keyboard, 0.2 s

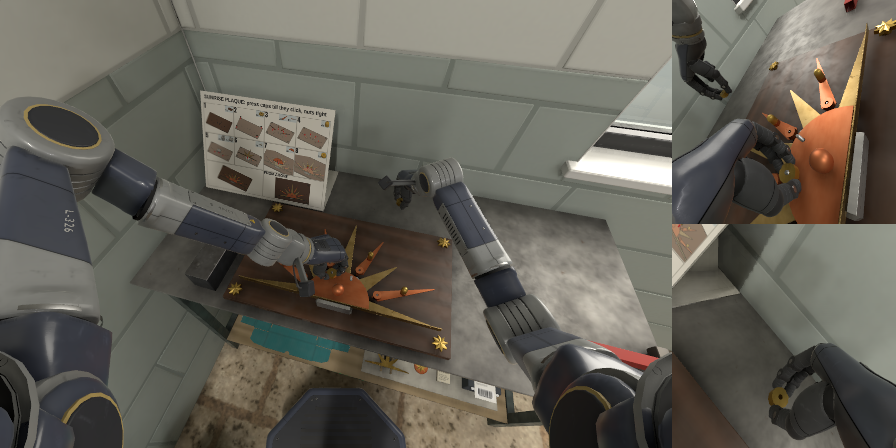R 188 590 530, 0 100 4, -6 -4 100, 16, tips 15 30 124, 25 62 126, 6 60 125, -10 43 56, -22 42 50. L -11 630 324, 3 100 2, -88 3 -46, 16, tips 18 -31 124, 24 -62 125, 6 -61 125, -10 -41 57, -21 -41 52. Base. Head 0 53. Camera 683, 0 80 60, 100 0 0

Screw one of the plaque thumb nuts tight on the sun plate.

R> x15 L> d2 r1 s1 e21 l1 x15 thumb -1 1 0
